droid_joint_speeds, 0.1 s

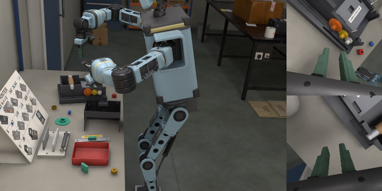R joints 111 42 -99 96 94 -85 -110, 498 -222 199, 0 0 -100, 27 96 0, 21. L joints 91 54 -93 123 82 -48 20, 395 106 147, 12 -58 -81, -76 -58 30, 21. Torso joints 489. Base. Camera 283 1873 959, -9 -89 -44, -100 6 7

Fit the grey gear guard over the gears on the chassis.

[0.00, -0.01, 0.00, 0.00, 0.00, 0.00, 0.01, 0.81, 0.09, 0.20, 0.11, -0.52, 0.54, -0.49, 0.62, 0.81, 0.000, 0.000, 0.000, 0.00]
